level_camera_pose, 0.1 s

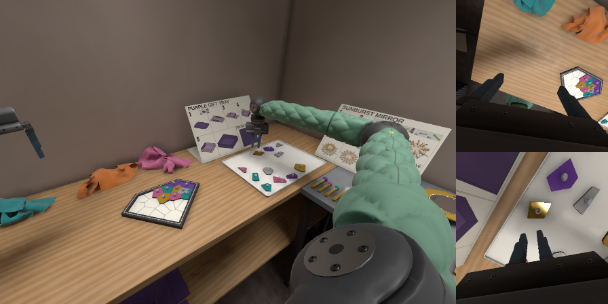R 146 476 915, -1 100 -1, 100 1 -7, 20. L -534 257 403, 0 100 0, 67 0 74, 110. Base. Camera 552, 0 49 87, 100 0 0
R537619479499600499600501493020 L367564351500600500567500574110 B500500500

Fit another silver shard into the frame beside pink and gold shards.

R549620490500600500599500489020
